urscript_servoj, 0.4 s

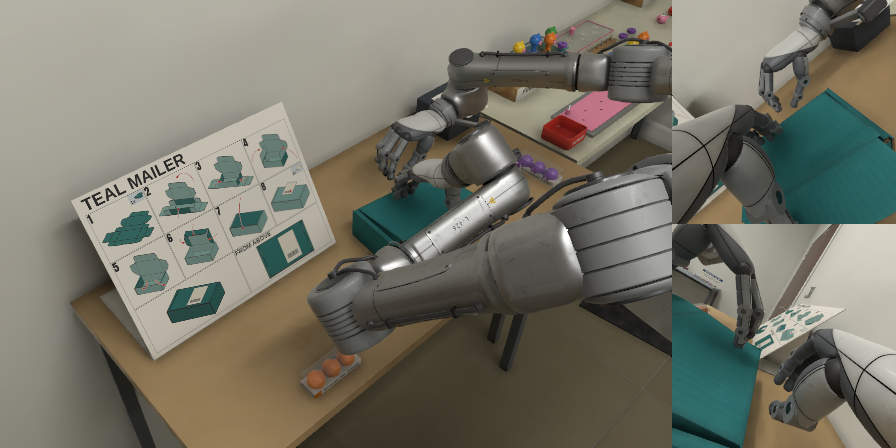R joints 58 27 -59 52 137 -56 -84, 693 -7 74, -6 53 -85, 9 85 52, 20, tips 16 32 134, 24 69 136, 7 69 135, -11 70 132. L joints 39 27 -68 117 9 -97 83, 542 27 97, 0 1 -100, -100 -4 0, 104, tips 8 17 128, 25 -120 131, 7 -119 132, -12 -120 128. Torso joints 804. Base. Camera -121 698 916, 61 -41 -68, -56 -83 0
servoj([1.0103, 0.4731, -1.0279, 0.9059, 2.3936, -0.9714, -1.4655]) # right
rq_move(205) # right
set_thumb([0.016, 0.032, 0.134]) # right
set_index([0.024, 0.069, 0.136]) # right
set_middle([0.007, 0.069, 0.135]) # right
set_ring([-0.011, 0.070, 0.132]) # right
servoj([0.6849, 0.4646, -1.1926, 2.0412, 0.1541, -1.6957, 1.4489]) # left
rq_move(0) # left
set_thumb([0.008, 0.017, 0.128]) # left
set_index([0.025, -0.120, 0.131]) # left
set_middle([0.007, -0.119, 0.132]) # left
set_ring([-0.012, -0.120, 0.128]) # left
set_torso([0.804])
set_base([0.000, 0.000, 0.0000])

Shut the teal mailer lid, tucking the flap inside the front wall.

servoj([0.9589, 0.4964, -1.0361, 0.9818, 2.3809, -0.9273, -1.4697]) # right
set_thumb([0.015, 0.032, 0.134]) # right
set_index([0.025, 0.069, 0.135]) # right
servoj([0.6841, 0.4651, -1.1938, 2.0411, 0.1512, -1.6944, 1.4498]) # left
set_thumb([0.008, 0.017, 0.129]) # left
set_base([0.000, 0.000, -0.0001])
